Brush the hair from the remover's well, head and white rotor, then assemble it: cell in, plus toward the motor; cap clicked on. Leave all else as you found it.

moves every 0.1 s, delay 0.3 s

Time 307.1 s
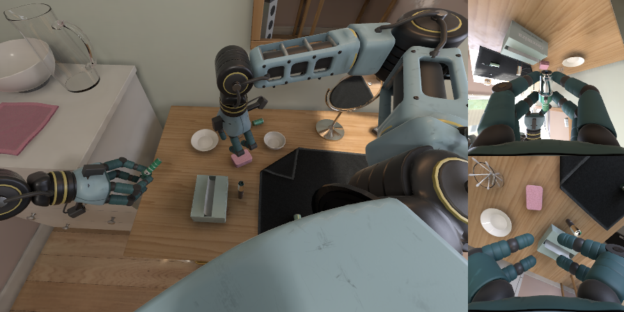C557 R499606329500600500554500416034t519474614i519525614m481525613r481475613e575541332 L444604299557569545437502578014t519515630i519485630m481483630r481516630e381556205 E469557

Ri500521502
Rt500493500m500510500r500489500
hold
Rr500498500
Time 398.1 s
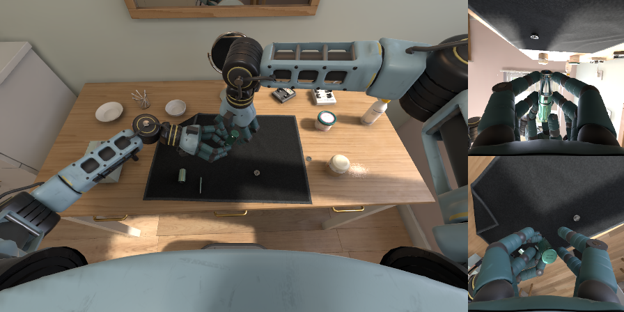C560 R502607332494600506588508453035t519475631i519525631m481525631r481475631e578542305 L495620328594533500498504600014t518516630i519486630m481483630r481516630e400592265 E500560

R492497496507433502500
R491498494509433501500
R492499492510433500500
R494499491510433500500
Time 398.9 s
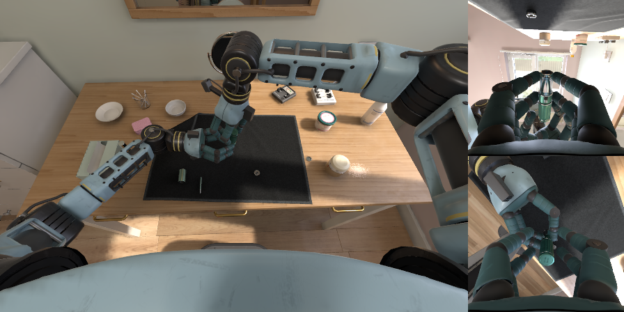C560 R497605330486599500548506588035t519475631i519525631m481525631r481475631e577546305 L498619328599510499501503600014t518516630i519486630m481483630r481516630e408600262 E500560

hold
hold
hold
R500500495503479500500
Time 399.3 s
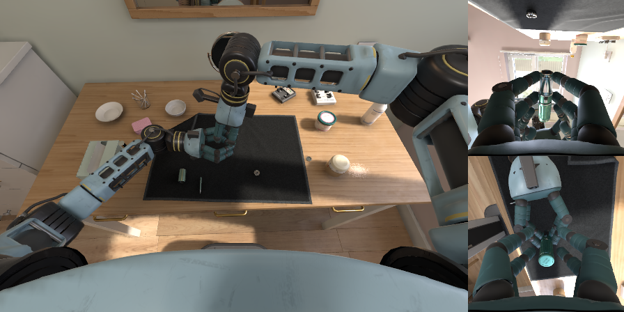C560 R496605329486599500519503598035t519475631i519525631m481525631r481475631e577546306 L498619328599510499501503600014t518516630i519486630m481483630r481516630e408600262 E500560

R501500491506457500500e500498500
R502500489509441500500
R504500489510435500500
R506501489510434500500
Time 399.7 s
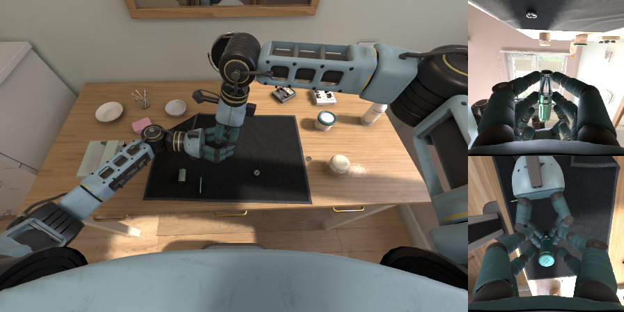C560 R496605328486599500508501600035t519475631i519525631m481525631r481475631e577546305 L498619328599510499501503600014t518516630i519486630m481483630r481516630e408600262 E500560

R507501491509437499500
R505501493506455499500
R503500496503475499500
hold
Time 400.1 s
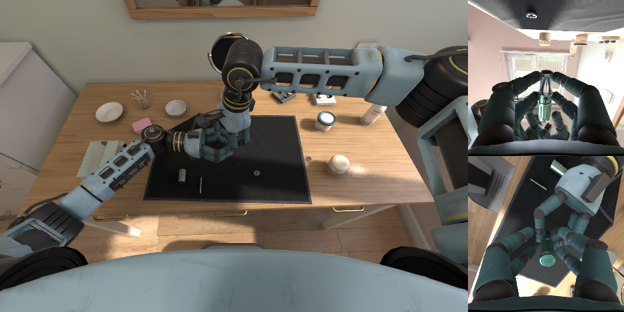C560 R497606325486599501439491578035t519475631i519525631m481525631r481475631e579546305 L498620328599510499501503600014t518516630i519486630m481483630r481516630e408600262 E500560

R500499499500498500500
hold
hold
R501500499 Lt501484493i500526486
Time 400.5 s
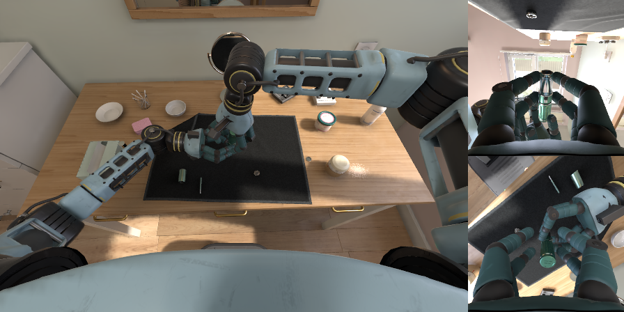C560 R498606324486599500418489555035t519475631i519525631m481525631r481475631e580546305 L498620328599510499501503600014t518516630i519486630m481483630r481516630e408600262 E500560

hold
R501500500t500502499i500496499m500496499r500503499
R501500501t500506499i500490498m500491498r500509498
R501499502t500504500i500495500m500495500r500504500
Rt500503501i500496501m500497501r500503501
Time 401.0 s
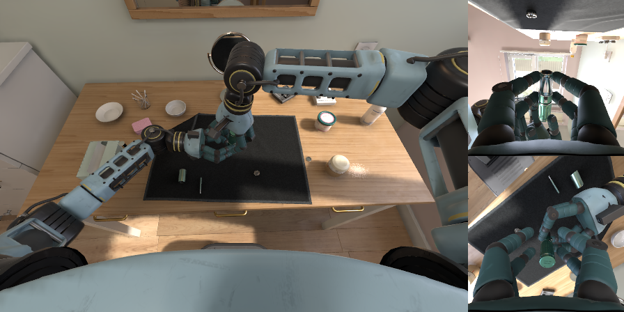C560 R498606324486599500418488556035t519475631i519525631m481525631r481475631e580546305 L498620328599510499501503600014t519516630i519486630m481483630r481516630e408600262 E500560

Rt500503501i500497501m500497501r500502501
Rt500504500r500503500
Rt500505498i500493498m500493498r500506498
R500500499t500510496i500484493m500483493r500516494
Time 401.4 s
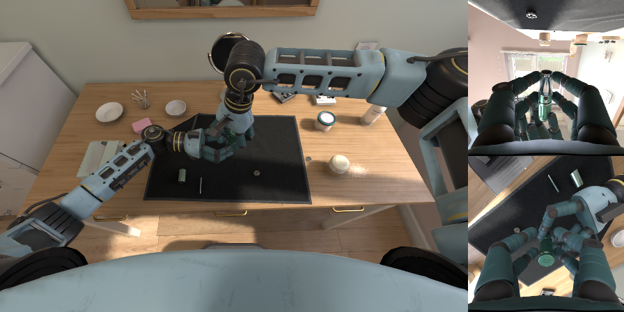C560 R498606325486599500418489556022t519480631i519518631m481519631r481480631e580546305 L498620328599510499501503600014t519516630i519486630m481483630r481516630e408600262 E500560

Rt500512495i500480490m500478490r500522491
Rt500514493i500477487m500472485r500528486
Rt500510495i500485491m500471485r500529485
Rt500504499i500494498m500479491r500520491
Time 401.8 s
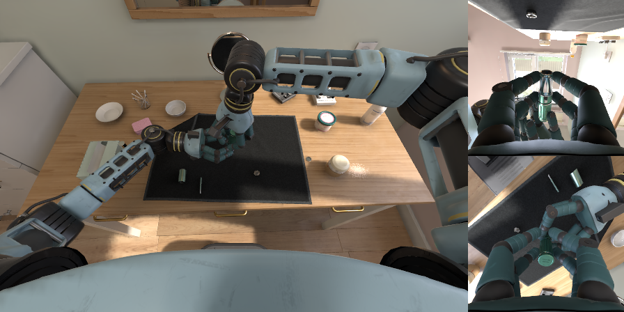C560 R498606325486599500418489556000t519490628i519505626m481517630r481483630e580546305 L498620328599510499501503600014t519516630i519486630m481483630r481516630e408600262 E500560

Rt500497501i500504502m500489496r500511496
Rt500491503i500512504m500498499r500502499
Ri500512504m500497499
Rt500498501i500504502m500492498r500508498
Rt500509496i500488494m500480491r500520492
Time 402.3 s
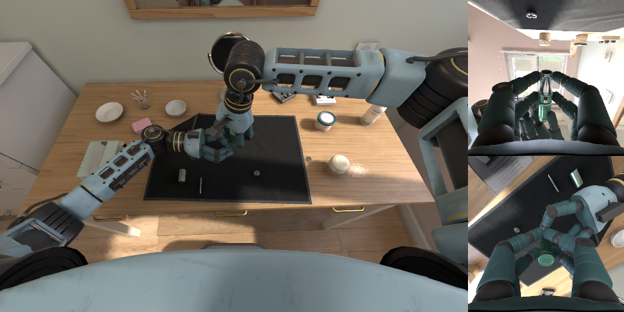C560 R498606325486599500418489556002t519488628i519506627m481518630r481482630e580546305 L498620328599510499501503600014t519516630i519486630m481483630r481516630e408600262 E500560

Rt500517492i500476486m500470484r500530485
Ri500479488
Rt500506498i500490495m500474488r500525488
Rt500499501i500500501m500483494r500516494
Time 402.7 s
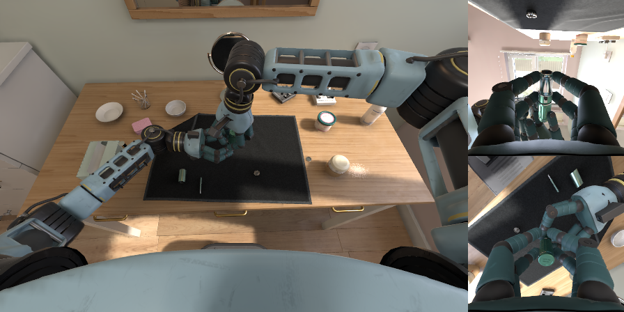C560 R498606325486599500418489556000t519491626i519503625m481517630r481483630e580546305 L498620328599510499501503600014t519516630i519486630m481483630r481516630e408600262 E500560

Rt500493503i500509504m500493498r500506498
Rt500491503i500513504m500497499r500501499
Rt500496501i500506502m500492497r500507497
Rt500507497i500490495m500480491r500519492 L501499499
Rt500517492i500477487m500470484r500530485
Rt500514494i500480489
